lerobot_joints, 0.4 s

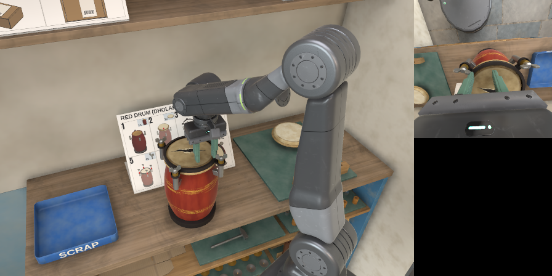R joints -9 20 95 0 65 28, 470 -3 295, 0 -1 -100, 33 94 -1, 42. Torso joints 474. Base. Camera -112 510 967, 59 -52 -62, -66 -75 0
{"j1.pos": -8.9, "j2.pos": 19.8, "j3.pos": 95.2, "j4.pos": -0.4, "j5.pos": 65.0, "j6.pos": 28.4, "grip.pos": 38, "t1.pos": 474.4, "forward.pos": 0.0, "left.pos": 0.0, "turn_left.pos": 0.0}

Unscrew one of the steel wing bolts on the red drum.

{"j1.pos": -10.3, "j2.pos": 16.2, "j3.pos": 99.7, "j4.pos": 0.0, "j5.pos": 64.1, "j6.pos": 38.5, "grip.pos": 38, "t1.pos": 474.4, "forward.pos": 0.0, "left.pos": 0.1, "turn_left.pos": 0.0}
